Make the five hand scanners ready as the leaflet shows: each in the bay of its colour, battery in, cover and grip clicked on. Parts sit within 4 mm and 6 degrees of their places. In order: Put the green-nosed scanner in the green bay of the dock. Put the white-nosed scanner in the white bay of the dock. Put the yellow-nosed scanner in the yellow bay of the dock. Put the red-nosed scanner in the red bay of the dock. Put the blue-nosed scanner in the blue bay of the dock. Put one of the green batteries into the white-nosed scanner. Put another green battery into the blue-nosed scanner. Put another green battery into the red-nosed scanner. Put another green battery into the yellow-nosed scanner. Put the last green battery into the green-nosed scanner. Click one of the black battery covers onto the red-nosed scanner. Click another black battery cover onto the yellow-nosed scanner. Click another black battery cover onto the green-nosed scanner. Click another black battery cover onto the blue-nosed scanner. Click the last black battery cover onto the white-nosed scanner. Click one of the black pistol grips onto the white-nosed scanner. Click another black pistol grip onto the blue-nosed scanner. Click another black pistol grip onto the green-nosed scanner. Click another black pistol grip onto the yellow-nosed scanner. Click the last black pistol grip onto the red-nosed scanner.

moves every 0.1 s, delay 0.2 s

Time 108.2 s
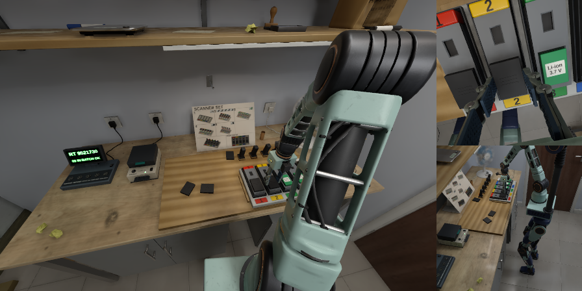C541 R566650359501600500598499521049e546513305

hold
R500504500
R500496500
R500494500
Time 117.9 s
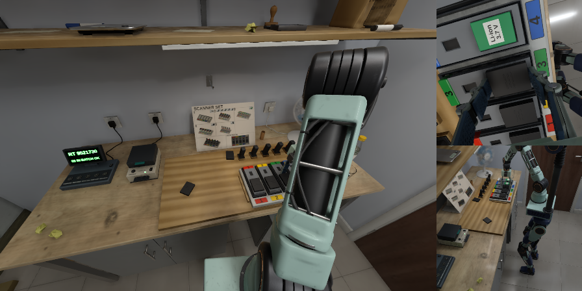C541 R585649362496600499521500402067e546519313

R500501500
R500504500500500500510
hold
hold
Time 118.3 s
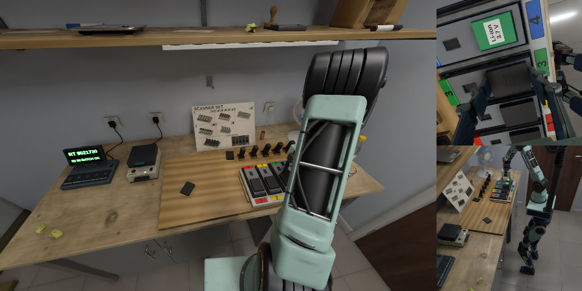C541 R585649362496600499521500402067e546519313

hold
hold
hold
R500491500
R498481502500500500505
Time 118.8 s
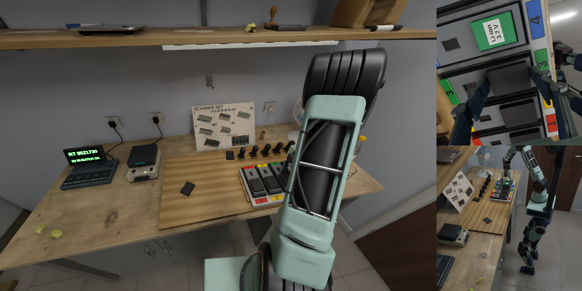C541 R585650362496600499521500402077e547519314

R488476510500501500500
R476478519500502500500
R465483528500502499500
R460488532500503499500
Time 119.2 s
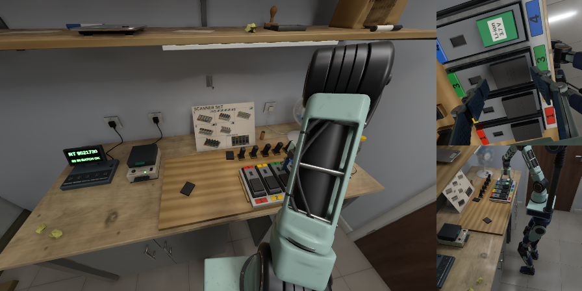C541 R583643364496600500520500402077e544517311

R458490534500503499500
R457490534500503499500
R457490534500503500500
R457490535500503500500
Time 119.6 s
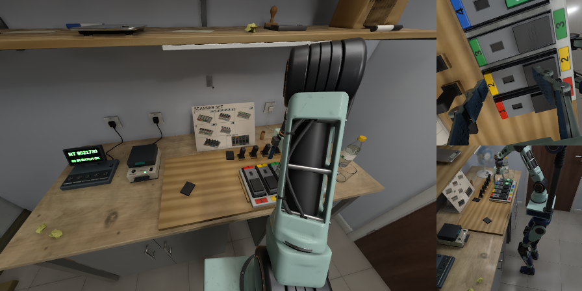C541 R567637377498600500516500401082e535517313

R458494534500503500500
R456497535501503500500
R457500535501503499500
R458504534500504499500
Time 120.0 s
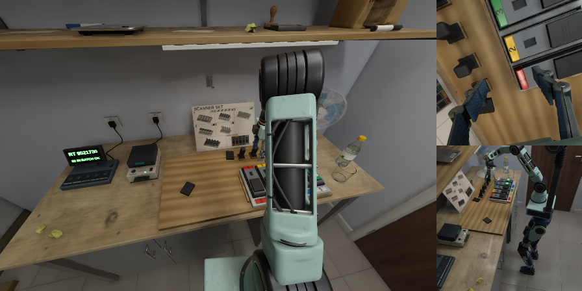C541 R548633392499600499511499401082e526521318

R462517531500503500500
R468530527501502500500
R473541523501502500500
R477544519501502500500
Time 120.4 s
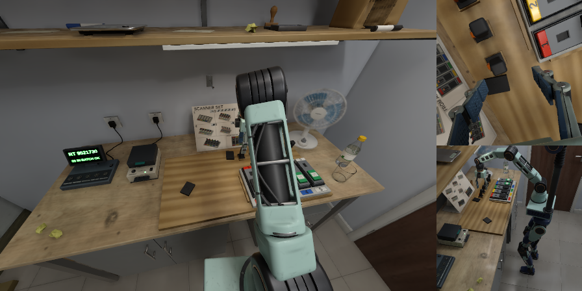C541 R530635406500600499506499400082e518530327

R481540515
R486531512501501500500
R494516506
hold
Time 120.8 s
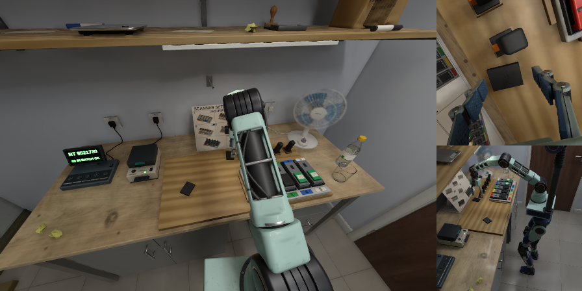C541 R519653415501600499503499400082e513545336

R500500500
hold
R500501500
R501507500
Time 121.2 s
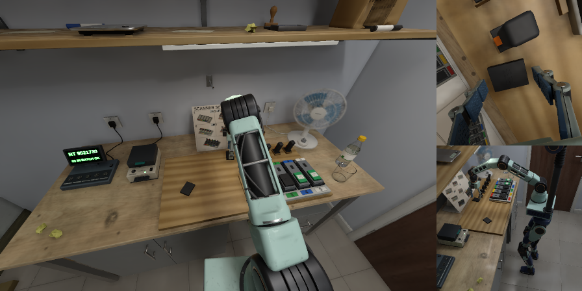C541 R517657417501600500503500400082e512548338

R501512500
R500512501
R500507500
hold
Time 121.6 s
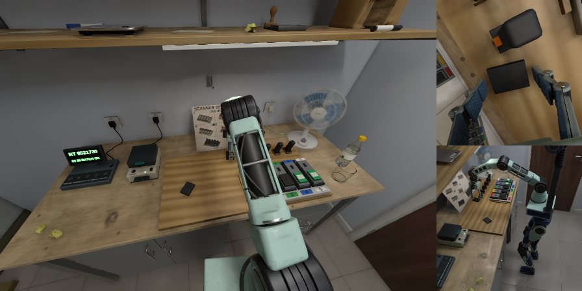C541 R517660417501600500503500400082e512549339

R500501500
hold
R500500500500501500474
hold
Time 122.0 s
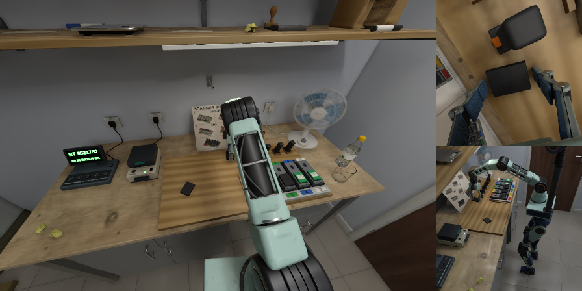C541 R517662417501600500503500400082e512550339

R500500500500500500500
hold
hold
hold
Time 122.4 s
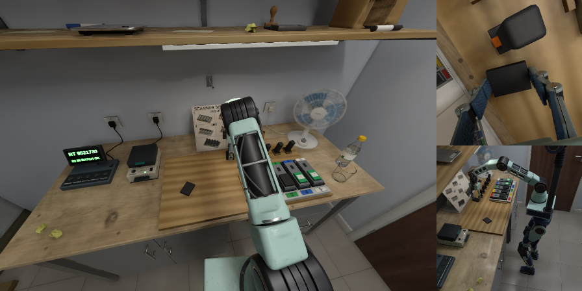C541 R517662417500600500502500400068e512550339

hold
hold
R500495500
R500486500
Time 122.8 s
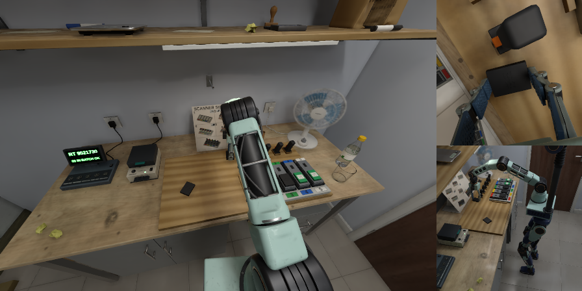C541 R517662417500600500502500400067e512550339

R502474499
R506463496
R510457494500499500500
R511453493
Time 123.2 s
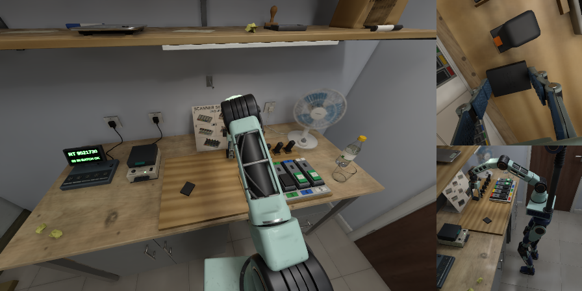C541 R517656417501600500502500400067e512547338

R518458489499499500500
R530473482499498500500
R540488478
R544496475500498500500
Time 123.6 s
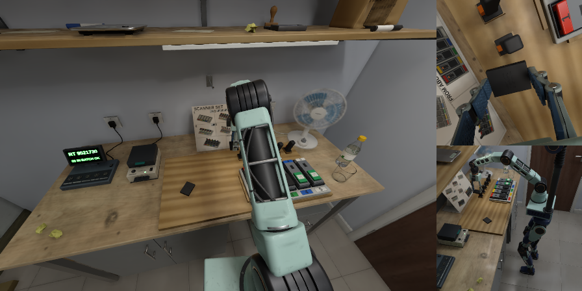C541 R523637413501600500503500400067e516536331

R545499473500497500500
R544501474499497499500
R545502474499498499500
R544505475500498500500
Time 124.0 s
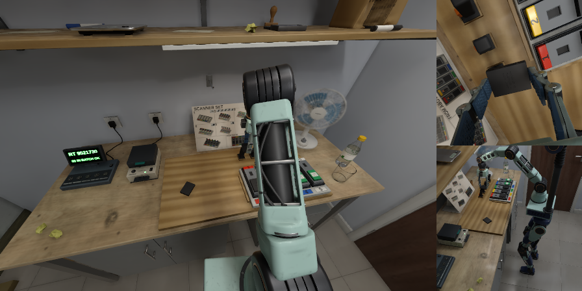C541 R541634403500600501507501400067e523527324

R544507474500497500500
R544508474
R544508474499498499500
R544508475500497500500
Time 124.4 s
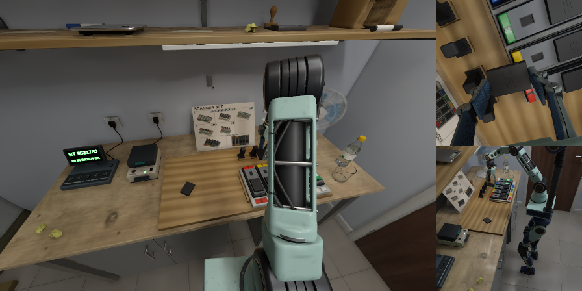C541 R561636391500600500511500401067e532522320

R544508475500497500500
R544508474
R545508474500498499500
R544509474500497499500
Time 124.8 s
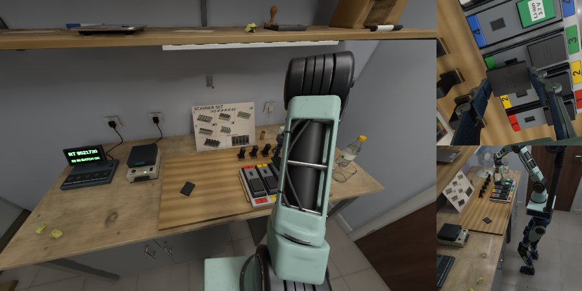C541 R580639380500600500515500401067e541521318

R540509476
R532509481500499500500
R521507488
R509503495500499499500
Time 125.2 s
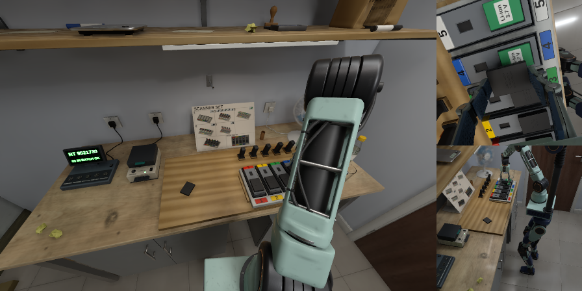C541 R599643369500600500518500402067e551522316

hold
hold
hold
R501505500
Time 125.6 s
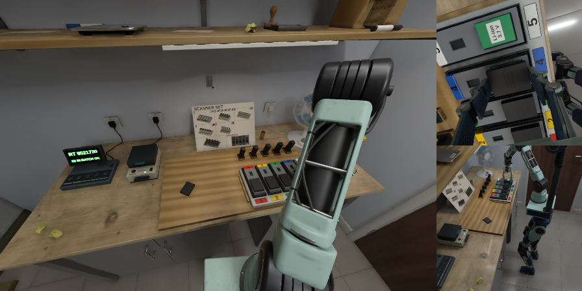C541 R605645366501600500519500402067e554523316

R501510500500499499500
R500511501
R499509500
R500508500
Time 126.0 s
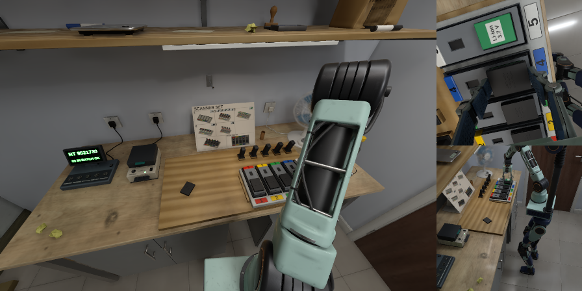C541 R605647366501600500520500402067e554524317

R500509500
R500511500
R500515500
R500515500
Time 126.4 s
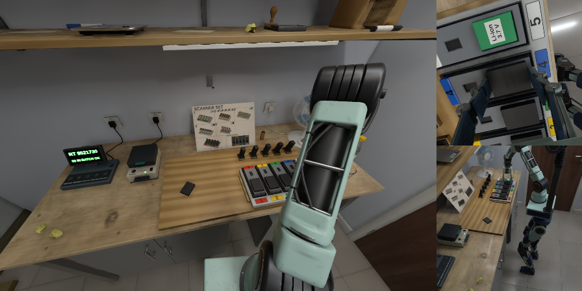C541 R605650366502600500520500402067e555525318

hold
hold
R500504500
R500496500
R500494500
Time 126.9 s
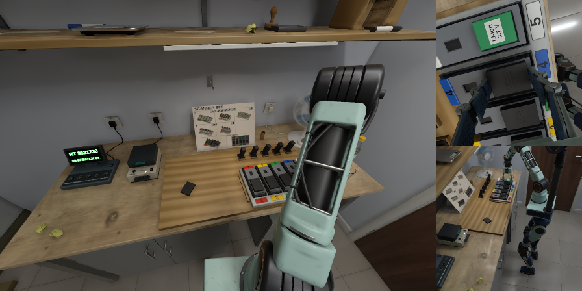C541 R605650367502600500520500402067e555525319

R500494500
R500497500
hold
hold
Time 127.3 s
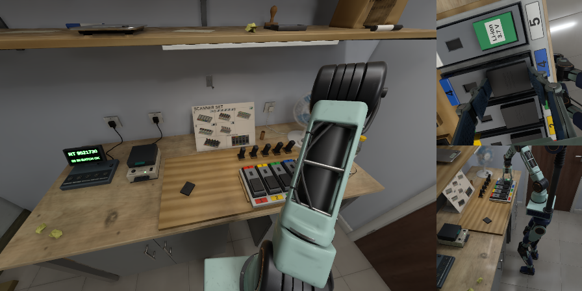C541 R605648366502600500520500402067e554524317

R500501500
R500504500500500500510
hold
R500501500
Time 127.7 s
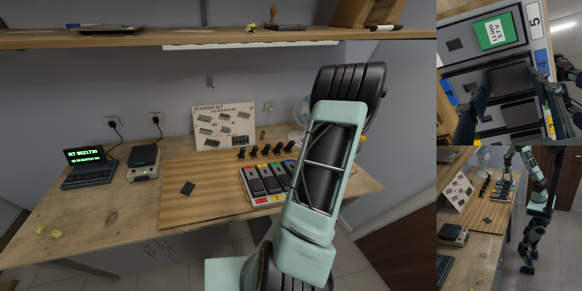C541 R605649366502600500520500402068e554524317

hold
hold
hold
R500491500
R497482500500500500487
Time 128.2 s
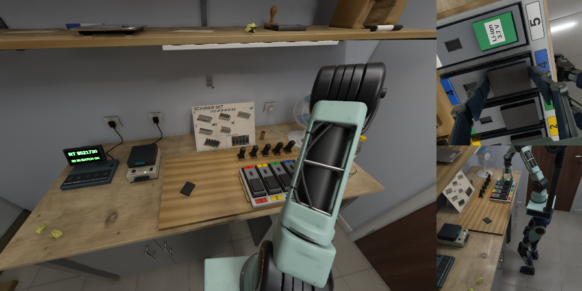C541 R605650366502600500520500402077e554525318

R481484499501497500500
R462493497500493500500
R451498497499490500500
R448500497499489500500
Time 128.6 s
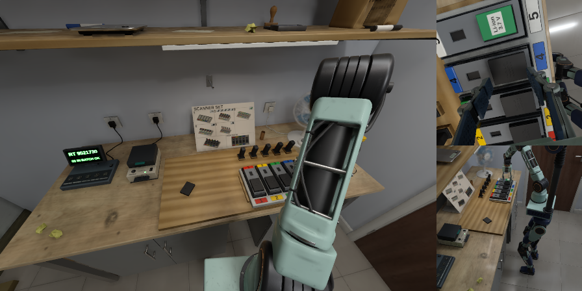C541 R599644365502600501523501403064e551521315

R446500497500489501500
R445500497500490501500
R446500496499490500500
R446500496499489500500
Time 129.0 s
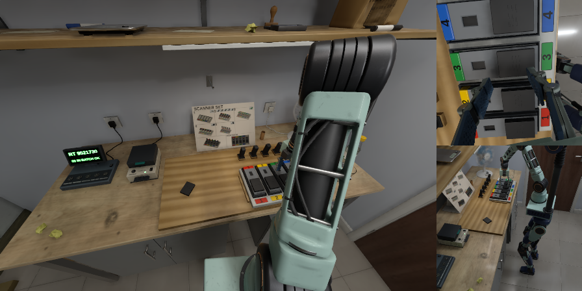C541 R576644364502600501539500408064e542515309

R446500497500489501500
R446500497500490501500
R446500497500490501500
R445501496499489501500
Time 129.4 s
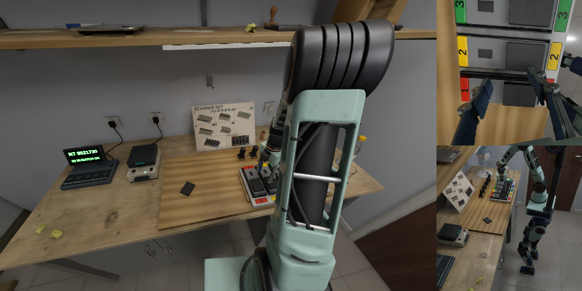C541 R553644362502600501553500415064e532511304

R446502496499489500500
R446504497500489500500
R447506497500490501500
R447509497500490501500
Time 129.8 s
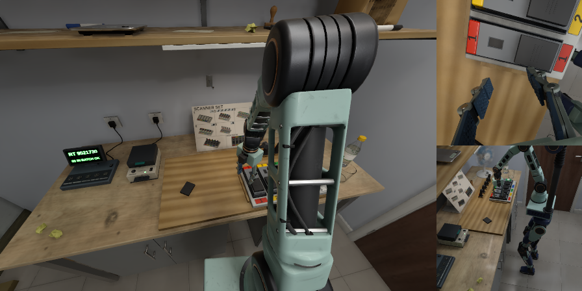C541 R529644361502600500566499425064e525510301

R448509497500490501500
R446510496499489501500
R447509497500489501500
R448510497500490500500
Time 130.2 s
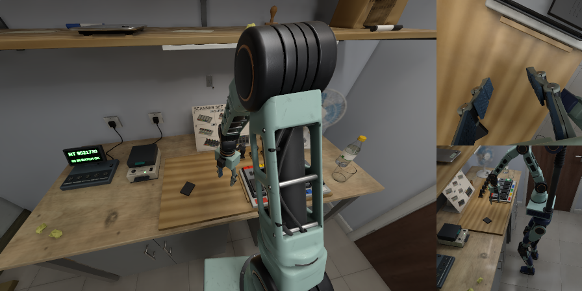C541 R505648359501600500577499436064e516511302

R447509496500490500500
R448509496500490501500
R449509497500490501500
R449509497500490501500
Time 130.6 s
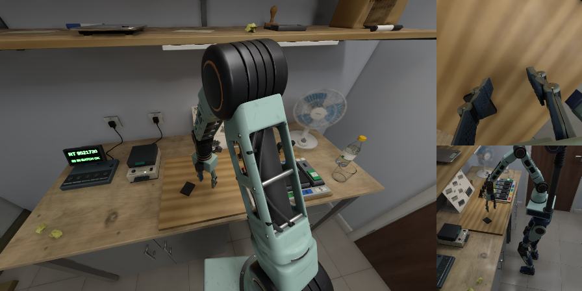C541 R482652357502600500586499449064e506515304

R456509497500491501500e483513507
R466508498500493501500e487511507
R483505499
hold
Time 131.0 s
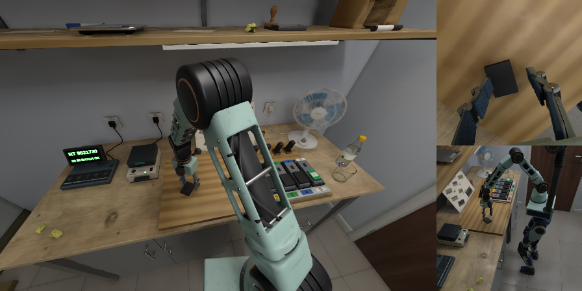C541 R461656356501600500593499462064e496521307

hold
hold
hold
hold
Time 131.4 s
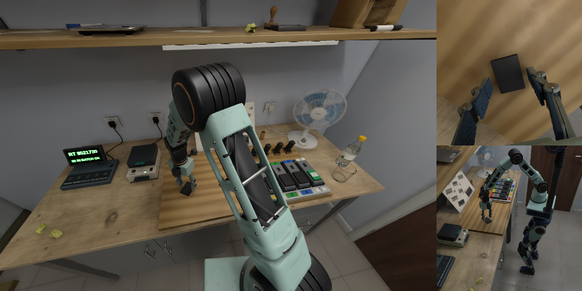C541 R458657356501600500593499463064e494523308

R500507501
R500514502
R500513502
R500507501
R500502500
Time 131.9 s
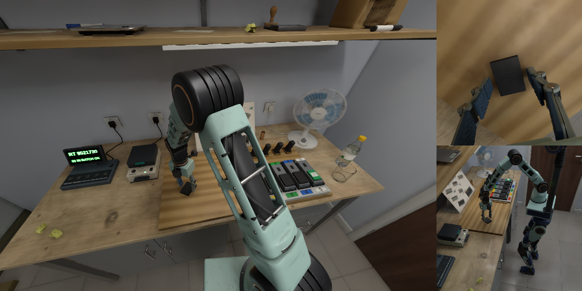C541 R458660356501600500593500463064e493524309

hold
hold
R500500499500500500474
hold
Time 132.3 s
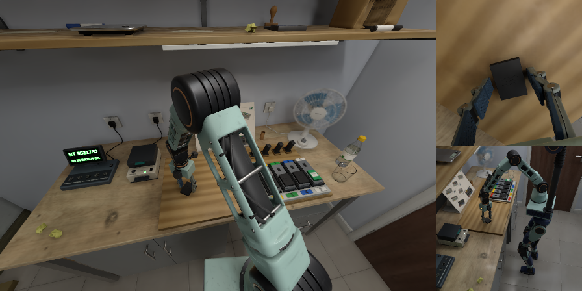C541 R458662357500600500593500463064e493525310

R500500500
hold
hold
hold
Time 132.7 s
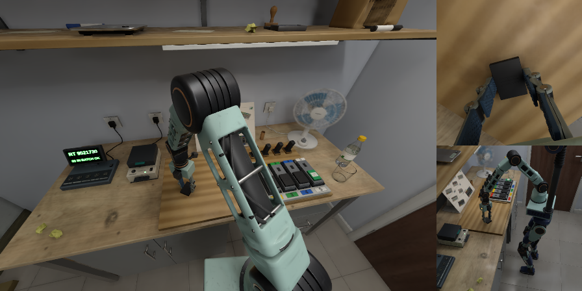C541 R458662356500600500593500463050e493525310

R500495500
R500486500
R510481499500499500500
R528482498500498500500
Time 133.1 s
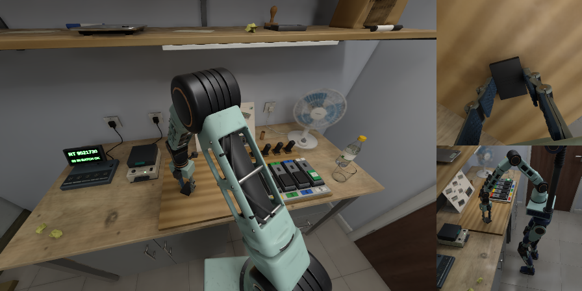C541 R458661356500600500593500463049e493525310

R542486498500497500500
R550488498500497500500
R553490497499496499500
R553490496499496499500
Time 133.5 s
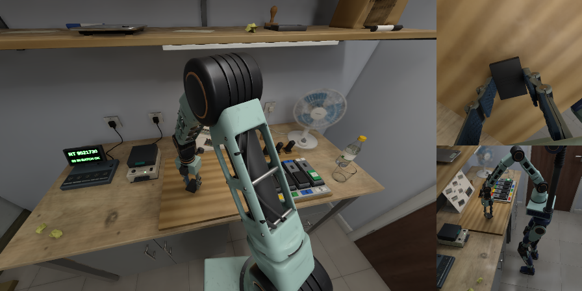C541 R469654356500600501594500466049e501518306

R552490497500496499500
R552490497500496500500
R552491496499496500500
R553491496499497499500
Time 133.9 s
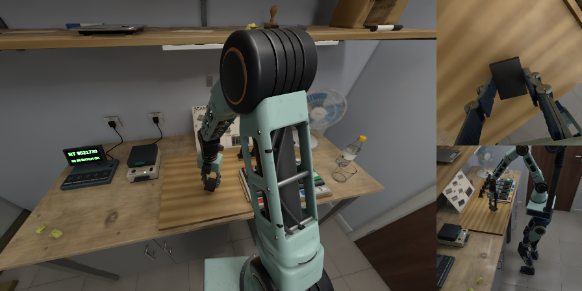C541 R492649354500600501596500472049e514512302

R553491497500497499500
R553490497500496499500
R553492497500496499500
R552495497500496499500
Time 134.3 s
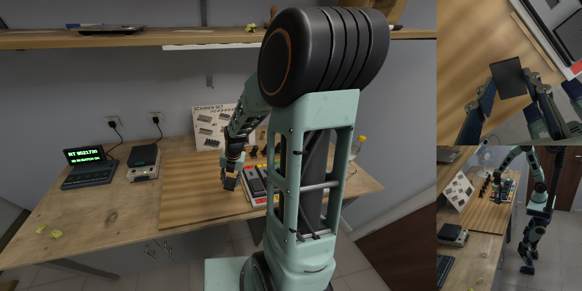C541 R515645353500600500597500477049e525508297

R553498497500496499500
R554499497500496499500
R554499497500496499500
R553499497500497500500
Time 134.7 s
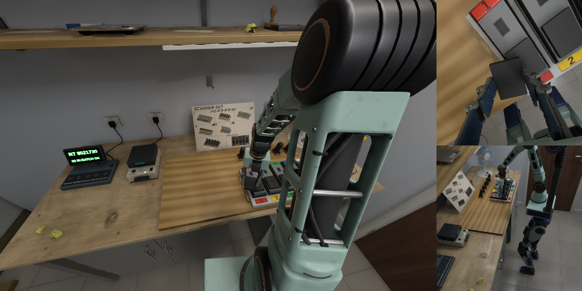C541 R539643352500600500599500483049e533506294

R554499497500497500500
R554500497500496499500
R553499497500496499500
R553499497500496499500
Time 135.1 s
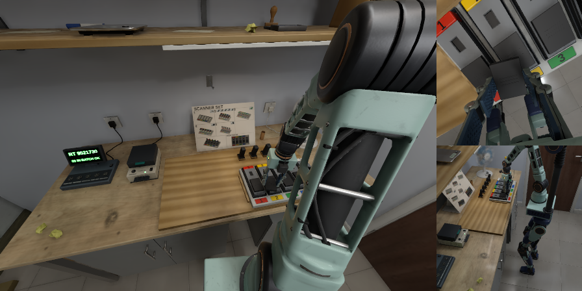C541 R563642350499600500599501488049e541508295

R554499497500496499500
R554500497500496499500
R549499497500497499500
R540499497500497499500
